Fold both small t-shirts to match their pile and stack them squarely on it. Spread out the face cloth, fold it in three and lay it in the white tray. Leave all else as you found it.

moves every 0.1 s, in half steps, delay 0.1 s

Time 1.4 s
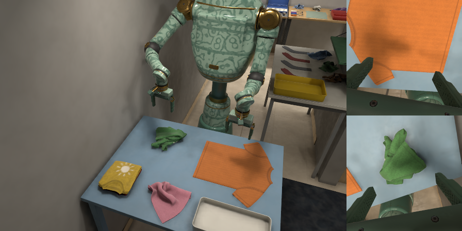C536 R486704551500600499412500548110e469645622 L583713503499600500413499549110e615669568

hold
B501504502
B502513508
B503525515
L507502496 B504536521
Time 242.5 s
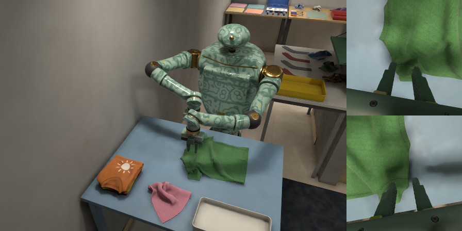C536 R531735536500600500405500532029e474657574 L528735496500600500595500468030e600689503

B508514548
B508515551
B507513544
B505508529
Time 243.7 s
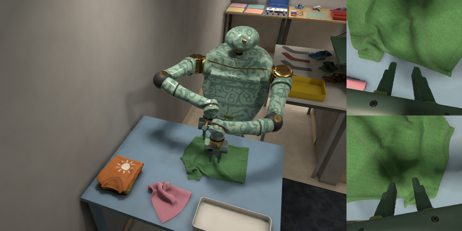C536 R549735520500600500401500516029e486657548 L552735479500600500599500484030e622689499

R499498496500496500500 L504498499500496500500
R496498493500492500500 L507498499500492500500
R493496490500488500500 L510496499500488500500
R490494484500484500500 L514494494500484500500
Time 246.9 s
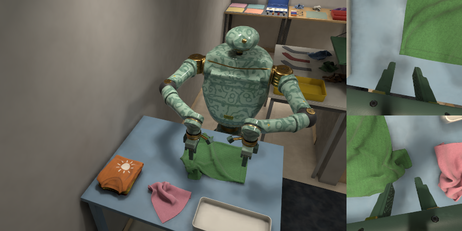C536 R526724477500600501465501406038e494666542 L586725467500600500534500594033e655676490

L500500503
hold
hold
hold
R501498501 L501498501
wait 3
R501506501500498500500 L500506500
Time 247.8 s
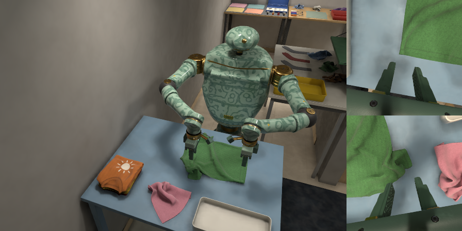C536 R526724477500600500465500406038e494666543 L586725467500600500534500594033e655676490

R500520500e494532497 L500520500501500499500e500512494
R500536500e489556494 L500536500e502522487
R499550499e487564493 L501548499e506530486
R499550499e489558494 L500548500e506530486
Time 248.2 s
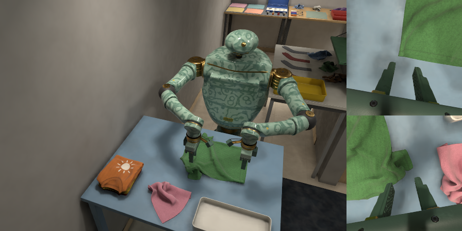C536 R526730477500600501466501406038e493673542 L586732467500600501534499594033e655679489

R503544503e487552493 L500544503e504530487
R503532503e486542494 L501534501e506526486
R499518501e486528494 L501516501e506514486
R499502501 L501502501499500501500e504500493
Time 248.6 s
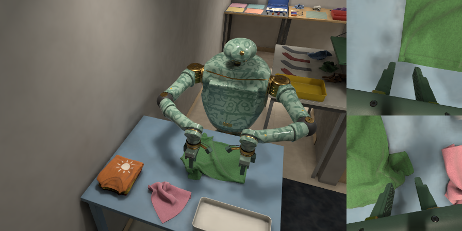C536 R526740477500600500466500406038e490684540 L586741467500600501535499594033e656686486

L500496503
hold
hold
hold
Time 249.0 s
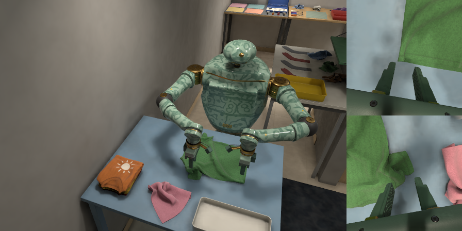C536 R526739478500600500466500406038e489685540 L586740467500600500535500594033e657685485

R503506500 L500504500
R503510500500498500497 L500510503501500499500
R501518499500496500500 L499518501501498499500
R500524497501494499497 L500524500501498499500
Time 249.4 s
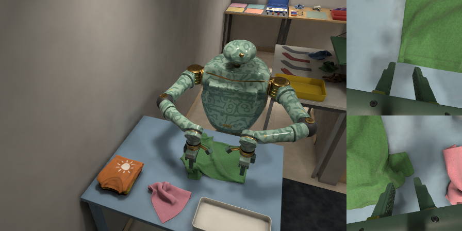C536 R526741477500600501467501406035e490686540 L586742467500600501534499594033e656686485

R501530496501494499500 L500528500503498500500
R503534494501494499500 L499532501504496499500
R503534494503494500500 L497534503
R501534496504492499496 L497534503503498500500
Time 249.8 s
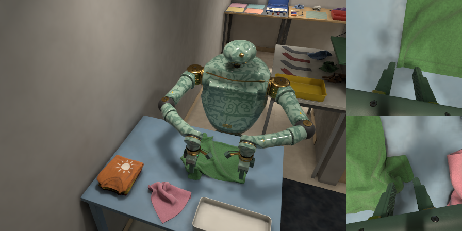C536 R526749476501600503472503404032e493692539 L585750467501600503532497595033e655691486

R503530497501492499500 L499530501503496500500
R503526497501494499500 L499526501501496499500
R500518497 L499518501501498499500
R501512499500498500500 L501512501
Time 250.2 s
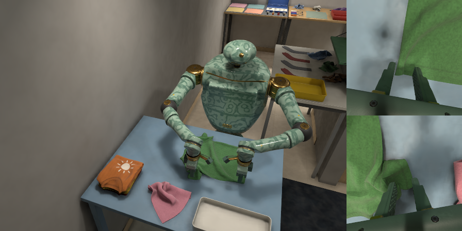C536 R527755475502600505476505403028e495695538 L585756467502600505530495595033e653694486

hold
hold
hold
R500504500 L500502500
R500508500 L500506500
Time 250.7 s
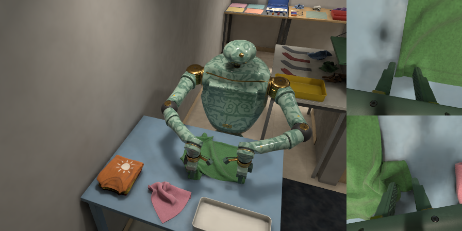C536 R527756475502600505477505403028e496696538 L585757467502600505530494595033e653695486

R501514501 L499512501
R503518500 L500516503
R503520500 L501516501
R504518501 L501516501
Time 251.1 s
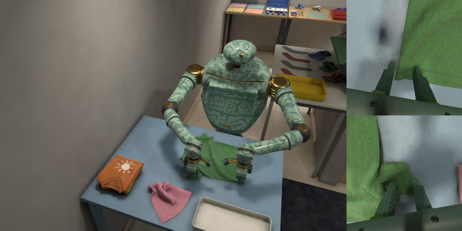C536 R527759474502600505477505403028e496697538 L585759467502600505530494595033e653696487

R504514501500500500497 L500512500
R501510501 L500508500
hold
R500506500
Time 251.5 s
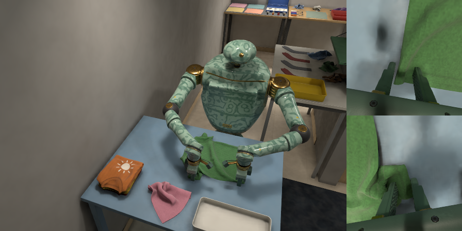C536 R528762474502600505477505403025e497699538 L585762467502600505530494595033e653698487

hold
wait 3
R500506503499500499497 L501504504501500499496
R501506504 L501504507501500499492
R501506504 L501502507
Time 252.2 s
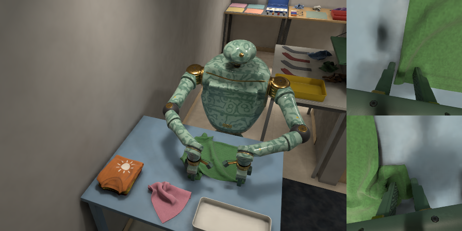C536 R528762475502600505477505403024e497699538 L585762467502600505530494595029e653698487

R501506504500500500497 L503502506500500500497
L503504506
R501506504500500500497 L501504504500500500497
L503504506
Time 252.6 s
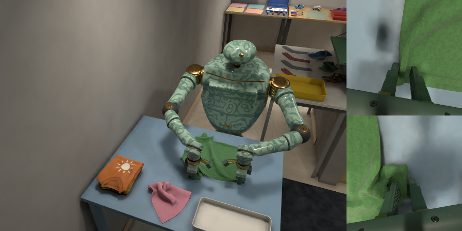C536 R528762475502600505477505403019e497699538 L585762469502600505530494595022e653698487

R500506503500500500497 L501504504500500500497
R501506504 L503504506
R501506504500500500497 L503504506500500500496
hold
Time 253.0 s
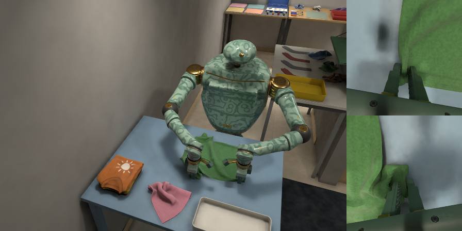C536 R528762476502600505477506403011e496699538 L586762470502600505530495595013e654698487

R501508504499500499495 L503504503500500500494
R501506507499500499495 L503504506501500499494
R501508507500500500500 L503504506
R500508506
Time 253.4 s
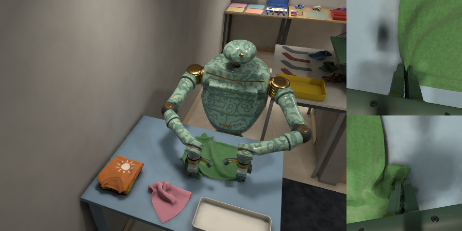C536 R528762476502600505477505403003e496699539 L586762470502600505530494595004e654698487

hold
hold
hold
R499500501 L501502501
R499494499 L501500501
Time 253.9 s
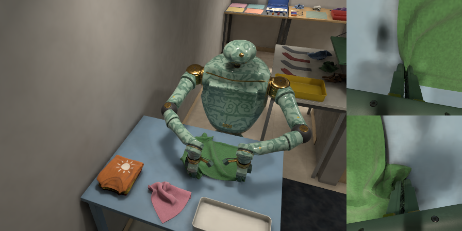C536 R528761477502600505477505403003e495699539 L586762470502600505530494595004e654698487

R499488496 L500498500
R497484494
R494488491 L500498500
R492496489499500501500 L500498500
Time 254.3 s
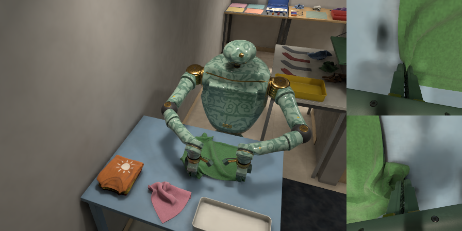C536 R528759476502600505477505403003e496698538 L586762470503600506530494595004e654697487

R489500486 L499498499
R489498483496500501500
R489498483 L500498500
R486500483496500501500 L501498499
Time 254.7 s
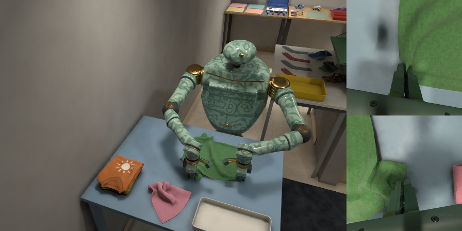C536 R525759471501600503477503403003e498697537 L586761470503600506530494595004e654697487

R487500484496500501500
R490500487496500501500
R492498491
R494498494497500503500 L500500500
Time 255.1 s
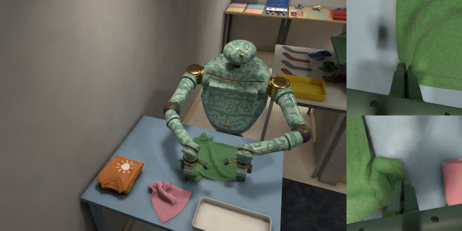C536 R523759469501600501477501403003e499697537 L586761470503600506530494595004e654697487

hold
hold
R500500500
hold
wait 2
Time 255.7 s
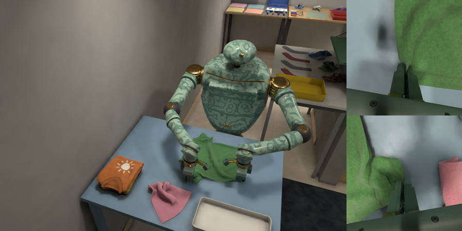C536 R522759468500600500477500403003e499697536 L586761470503600506530494595004e654697487

hold
R500496500
R500492500 L499498501
R500490503 L499496501
R500488503 L501494501
R501484504 L501492501
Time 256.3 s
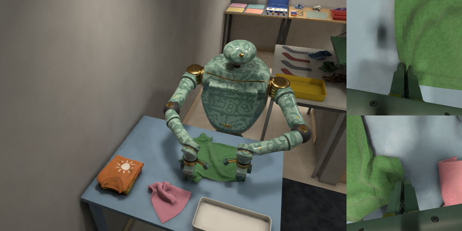C536 R522758468500600500477500403003e499697536 L585761470503600506530494595003e654697487

R503480506 L501492501
R501478507 L500492503
R501476510 L501492504499500501500
R504476513499500499500 L501490504
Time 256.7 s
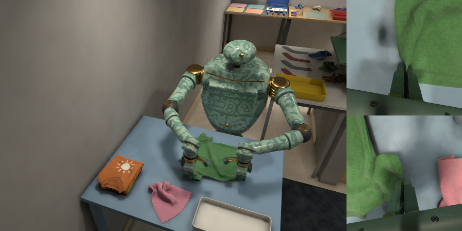C536 R523753469499600499477499403003e496694537 L586759470502600505530495595003e654696487

R506476517494500500500 L501488507494500503500
R506476520491500503500 L501488507490500504500
R508474526489500503500 L501490507487498504500
R508476528489500503500 L503490509487498504500
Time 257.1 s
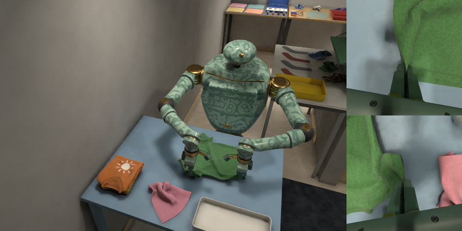C536 R524747474498600493477493403003e489692541 L586757471500600498529502596003e657695487

R508478531489502503500 L503490509487500504500
R511480534489502503500 L501492510486500503500
R511484540489500503500 L503492511486498503500
R512486544487500504500 L504492513487498504500
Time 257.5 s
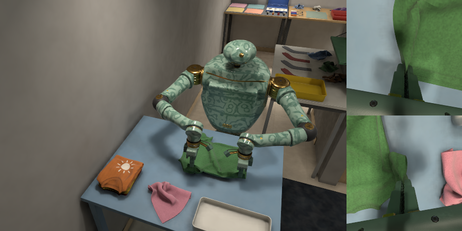C536 R526743481496599483476483404003e482691547 L586755473497599488528513595003e660694487

R514488545487500504500 L504494513487500504500
R514492545487500504500 L504496513484500504500
R512498544487500504500 L504498513484498504500
R512502544489500503500 L503498514486498506500
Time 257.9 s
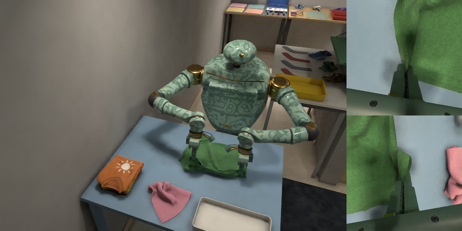C536 R528741490493596474477473407003e477690551 L587754475494597478527523593003e662694487

R514506545487500501500 L504498513486500506500
R514508543486500503500 L504500513486500503500
R511512540487500504500 L503502511486498503500
R511516537490502504500 L501504510487498504500
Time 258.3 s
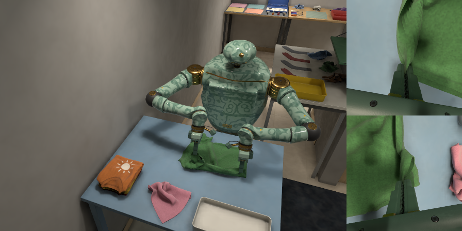C536 R531743500491593464478463410003e473691556 L588754478492594467526534591003e664695488

R510518533489502503500 L503504509487500504500
R510518530487500504500 L503504509487500504500
R507520527490500504500 L503504509487500504500
R505522523490500504500 L501504507487500504500
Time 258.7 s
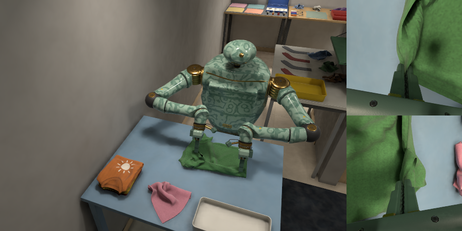C536 R533747507489589455478454414003e472695559 L588755480489590458524543587003e665697489

R504522518490500504500 L503506506489498503500
R503520514491500503500 L501506504489498503500
R503520511491500503500 L500504503489500503500
R503518509491500503500 L500504503491500503500
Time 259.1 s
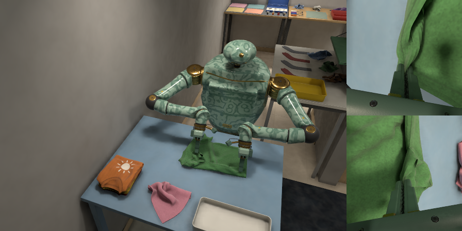C536 R533752510487585449479448417003e472700561 L588757481487586450522552583003e665699489

R503516506493500501500 L501504504493500501500
R501514504493500501500 L500504503493500501500
R500510503493500501500 L500502500494500503500
R500510503496500501500 L500500500496500501500
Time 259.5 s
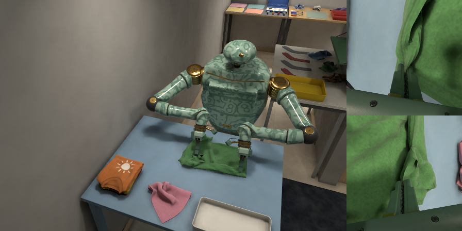C536 R534755511486582444479443421003e472704562 L588758481486582445521557580003e665701490

R501506501 L501502501
R500502500499500501500 L501502501497500500500
R500500500
hold
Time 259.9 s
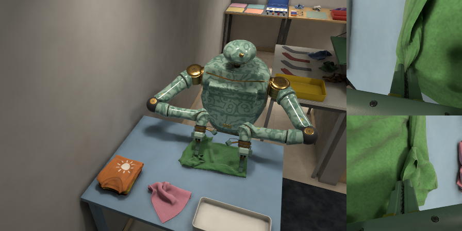C536 R534757511485581443480441422003e473705563 L589758481485581443521558578003e665702490

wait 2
R501500504
R501500507 L501498504
R501502507 L501500504
R503502509 L501500504
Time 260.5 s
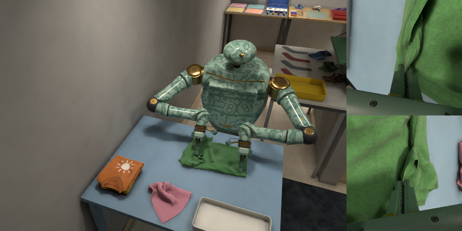C536 R534757512485581443480441422003e473706563 L589758481485581443521558578003e665702490

R503500509 L501500504
R501500507 L501500504
L501500504
hold
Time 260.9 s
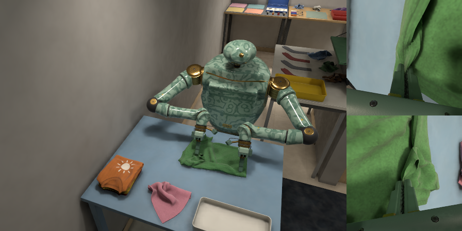C536 R534757514485581443480441422003e473706564 L589758482485581443521558578003e665703490

hold
hold
R499494493499500499521 L499492493500500500521
R499488487 L496488487
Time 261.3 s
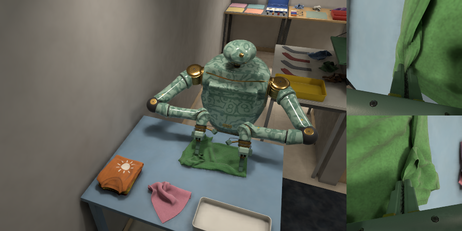C536 R534757513485581443480441422005e473706564 L589758482485581444521558578003e665703490

R497490491500500500500 L497492491
hold
R500500500 L500498500
hold
hold
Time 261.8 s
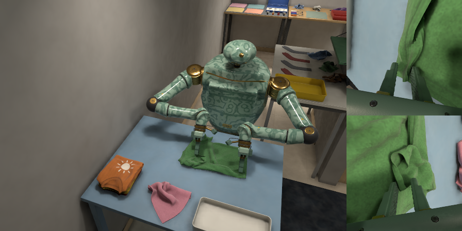C536 R534756512486581443480441422024e472705563 L588757481485581444521558579024e665702490

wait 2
R501500504503500500500 L500500503503500500500
R503500506507500499500 L501500504507500499500
R503500509513500496500 L503500509513500496500
R503500511517500494500 L504500513517500494500
